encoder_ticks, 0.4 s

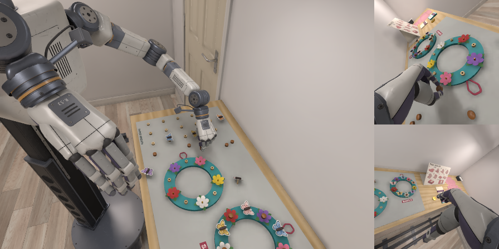R joints 95 58 -67 132 -107 105 -101, 450 -220 506, 0 0 -100, 98 -21 0, 96, tips 15 -12 123, 21 106 124, 4 106 125, -13 107 122, -28 104 102. L joints 34 49 -59 86 78 -40 -35, 522 230 79, -1 0 -100, -58 82 1, 5, tips 15 -33 124, 16 -61 125, 7 -44 64, -10 -41 57, -22 -41 52. Torso joints 890. Base. Camera 649 -390 800, -22 70 -68, 95 30 0
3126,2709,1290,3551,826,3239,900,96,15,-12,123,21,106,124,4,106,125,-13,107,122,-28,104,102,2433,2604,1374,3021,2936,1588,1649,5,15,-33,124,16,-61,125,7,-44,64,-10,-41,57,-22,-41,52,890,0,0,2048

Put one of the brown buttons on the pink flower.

3125,2708,1289,3553,825,3238,902,96,15,-12,123,21,106,124,4,106,125,-13,107,122,-28,104,102,2439,2541,1351,3007,2850,1598,1725,0,16,-43,121,17,-51,122,7,-45,63,-11,-42,56,-22,-42,51,891,0,0,2048
